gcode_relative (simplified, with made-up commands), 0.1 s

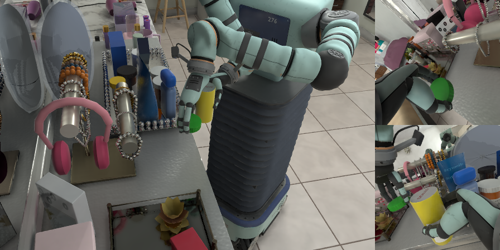R 484 52 118, 79 45 -42, 49 -87 1, 42, tips 13 11 105, 17 65 105, 3 67 105. L 600 87 148, 0 -1 -100, -91 -41 0, 50, tips 12 -11 105, 18 -73 107, 4 -74 105. Camera 1097 476 648, -61 -48 -63, -64 77 3

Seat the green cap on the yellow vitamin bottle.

T1 G91 G1 X0.0 Y0.0 Z0.0 A0.0 B0.0 C0.0 S27.5
T2 G91 G1 X-15.0 Y-4.3 Z16.3 A-0.1 B-0.2 C0.9 S35.1
